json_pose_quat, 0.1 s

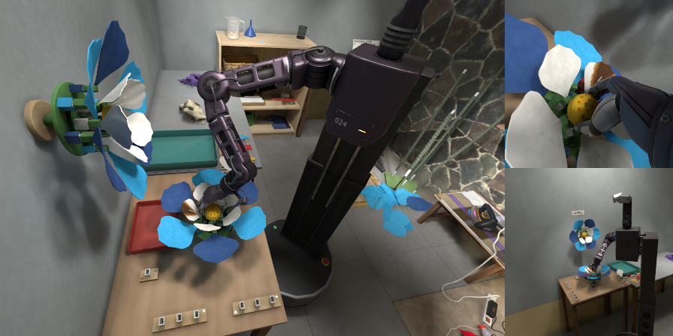R 421 -259 145, 0 0 -100, 70 -72 0, 46, tips 12 11 105, 20 70 105, 4 69 105, -8 33 51, -18 34 46. Base. Camera 742 70 809, -61 -37 -70, -60 80 10
{"arm": {"position": [0.421, -0.259, 0.145], "rotation": [0.000, -0.927, -0.375, 0.001], "gripper": 0.046, "thumb": [0.012, 0.011, 0.105], "index": [0.020, 0.070, 0.105], "middle": [0.004, 0.069, 0.105], "ring": [-0.008, 0.033, 0.051], "little": [-0.018, 0.034, 0.046]}, "base": [0.000, 0.000, 0.000]}

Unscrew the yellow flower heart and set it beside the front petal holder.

{"arm": {"position": [0.421, -0.259, 0.146], "rotation": [0.001, -0.820, -0.572, 0.001], "gripper": 0.032, "thumb": [0.015, 0.031, 0.101], "index": [0.019, 0.059, 0.104], "middle": [0.005, 0.060, 0.103], "ring": [-0.008, 0.033, 0.050], "little": [-0.018, 0.034, 0.044]}}
